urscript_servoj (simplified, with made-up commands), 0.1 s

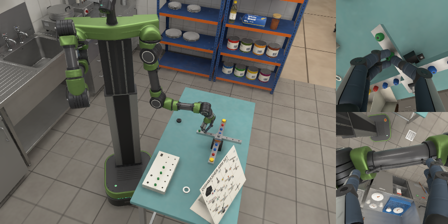R joints -4 81 128 -3 111 2, 253 -203 1658, 0 0 -100, 100 0 0, 126, tips 0 -75 146, 12 74 147, -12 74 147. L joints 64 1 96 -22 -75 -132, 243 609 987, 7 -13 -99, -35 93 -15, 0, tips 0 6 142, 12 -11 146, -12 -8 145. Torso joints 844. Base. Camera 1565 55 2451, -72 14 -68, 16 99 3
right: servoj([-0.0754, 1.4149, 2.2400, -0.0514, 1.9310, 0.0399])
right: rq_move(0)
right: set_thumb([0.000, -0.075, 0.146])
right: set_index([0.012, 0.074, 0.147])
right: set_middle([-0.012, 0.074, 0.147])
left: servoj([1.1257, 0.0239, 1.6754, -0.3837, -1.3066, -2.3003])
left: rq_move(255)
left: set_thumb([0.000, 0.006, 0.142])
left: set_index([0.012, -0.011, 0.146])
left: set_middle([-0.012, -0.008, 0.145])
set_torso([0.844])
set_base([0.000, 0.000, 0.0000])

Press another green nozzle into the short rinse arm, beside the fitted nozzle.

right: servoj([-0.0747, 1.4155, 2.2404, -0.0510, 1.9300, 0.0395])
left: servoj([1.1224, 0.0624, 1.6508, -0.3867, -1.3711, -2.3249])
left: set_thumb([0.000, -0.005, 0.137])
left: set_index([0.012, 0.003, 0.140])
left: set_middle([-0.012, 0.004, 0.140])
set_base([0.000, 0.000, -0.0002])
